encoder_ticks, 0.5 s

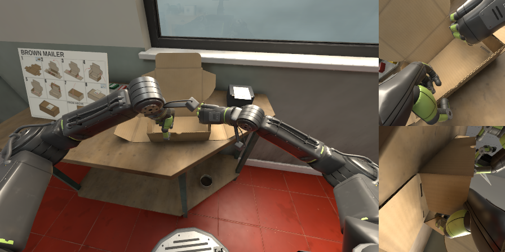R joints 53 49 -53 116 49 -43 -48, 557 -119 45, 87 -2 -50, 1 100 -2, 0, tips 13 38 124, 22 51 124, 2 50 125, -13 50 121, -28 49 109. L joints 79 24 -66 113 57 -102 67, 450 33 60, -10 2 -99, -98 17 11, 17, tips 17 -23 107, 17 -67 107, 7 -43 70, -10 -41 61, -22 -40 55. Torso joints 228. Base. Head -5 44. Camera 102 -8 422, 72 -7 -69, -9 -100 0
2651,2600,1441,3367,2602,1554,1503,0,13,38,124,22,51,124,2,50,125,-13,50,121,-28,49,109,2949,2326,1294,3336,2702,892,2815,17,17,-23,107,17,-67,107,7,-43,70,-10,-41,61,-22,-40,55,228,0,0,2048,1988,2546

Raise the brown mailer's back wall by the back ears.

2644,2599,1435,3355,2605,1559,1500,0,24,77,101,20,35,116,5,40,120,-12,45,119,-26,47,108,3033,2343,1271,3322,2780,906,2824,21,17,-21,106,17,-72,107,6,-44,73,-10,-41,65,-22,-40,58,231,0,0,2048,1988,2546
